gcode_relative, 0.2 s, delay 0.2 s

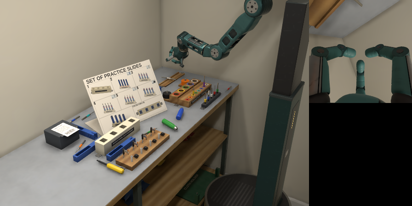R 679 -155 140, 80 -16 -58, 59 45 68, 23, tips 0 -20 137, 17 10 137, -17 10 137. Base. Camera -468 1647 922, 51 -72 -46, -82 -57 -2

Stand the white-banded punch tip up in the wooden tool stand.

G91 G1 X-4.2 Y8.3 Z-22.7 A-5.2 B7.0 C11.0 S23.2
